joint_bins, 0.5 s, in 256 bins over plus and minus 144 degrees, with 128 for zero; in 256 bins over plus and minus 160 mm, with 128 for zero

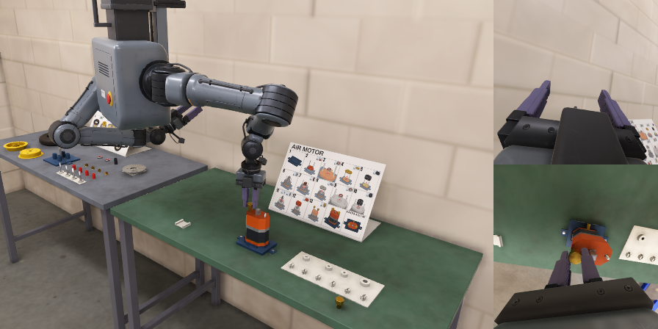R joints 89 62 -120 130 -65 -20 -68, 302 -289 1006, 0 0 -100, 66 -76 0, 23. L joints -52 -6 1 138 -7 35 -4, 328 233 1246, 86 0 51, 0 -100 0, 94. Torso joints 588. Base. Camera -401 -1396 1640, 49 80 -35, 85 -52 2

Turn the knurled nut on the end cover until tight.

126 128 130 128 127 127 185 0 128 128 128 128 128 128 128 255 128 128 128 128
